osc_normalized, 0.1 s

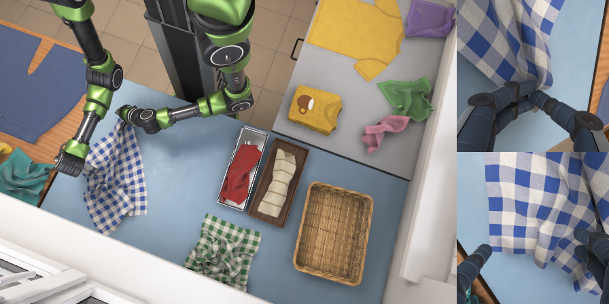R 476 -247 51, 0 1 -100, 25 97 0, 99, tips 0 -59 146, 12 56 146, -12 58 147. L 231 -178 48, 0 -47 -88, -14 -87 46, 0, tips 0 6 142, 12 -5 144, -12 -5 144. Base. Camera 485 386 1268, -22 -7 -97, -35 94 1

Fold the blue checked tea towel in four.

[0.000, -0.013, -0.002, 0.002, 0.002, -0.013, -0.41, 0.000, -0.015, 0.000, 0.000, -0.012, 0.001, 0.000, 0.007, 0.000, 0.000, 0.000, 0.000, 0.000, 0.000, 0.000, 1.00, 0.000, 0.000, 0.000, 0.000, 0.000, 0.000, 0.000, 0.000, 0.000, 0.000, 0.000, 0.000]
